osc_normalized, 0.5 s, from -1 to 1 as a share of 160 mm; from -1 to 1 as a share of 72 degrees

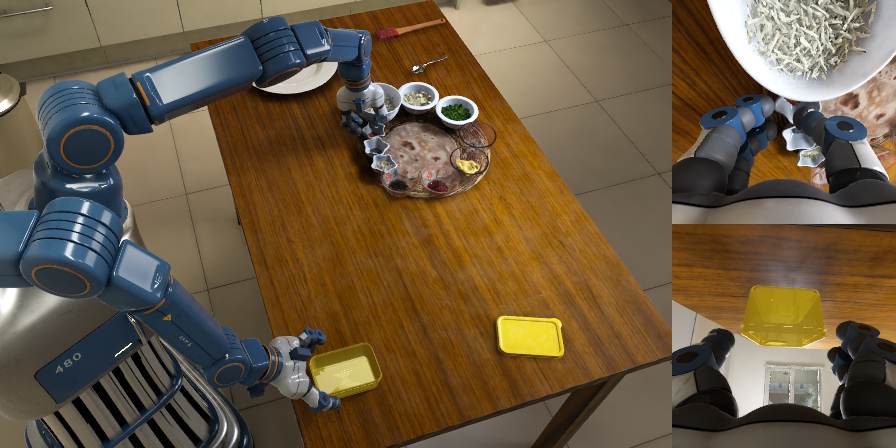R 461 267 808, 34 63 -70, -88 47 0, 95, tips 0 -60 116, 15 58 118, -15 58 118. L 83 787 813, 13 11 -99, 75 64 17, 16, tips 0 20 116, 15 -18 118, -15 -18 118. Camera 814 -61 1851, -43 44 -79, 71 70 1

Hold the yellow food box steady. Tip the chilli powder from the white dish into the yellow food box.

[0.024, 0.030, -0.131, 0.000, 0.000, 0.000, -0.66, 0.000, 0.000, 0.000, 0.000, 0.000, 0.000, 0.000, 0.000, 0.000, 0.000, 0.029, -0.111, 0.000, 0.000, 0.000, 0.73, 0.000, 0.000, 0.000, 0.000, 0.000, 0.000, 0.000, 0.000, 0.000]
